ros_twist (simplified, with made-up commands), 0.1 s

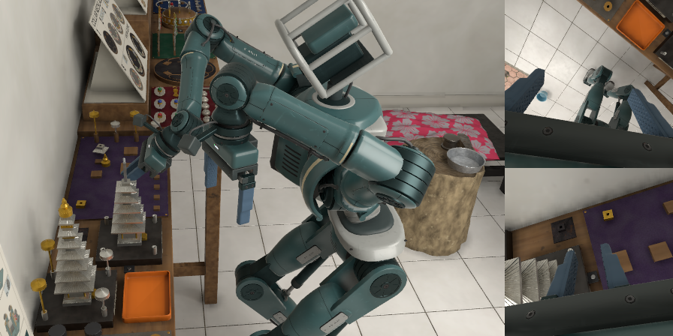R 522 -3 123, 71 -5 -70, -8 -100 -1, 32. L 323 383 337, 2 3 -100, 37 -93 -2, 110. Base. Camera 423 1172 923, -15 -82 -55, -99 14 6

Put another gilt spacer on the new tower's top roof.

right_twist: {linear: {x: 0.194, y: -0.097, z: -0.078}, angular: {x: 0.00, y: 0.01, z: -0.14}}
right_gripper: {position: 0.032}
left_twist: {linear: {x: 0.000, y: 0.000, z: 0.000}, angular: {x: 0.00, y: 0.00, z: 0.00}}
left_gripper: {position: 0.110}
cmd_vel: {linear: {x: 0.000, y: 0.000}, angular: {z: 0.00}}
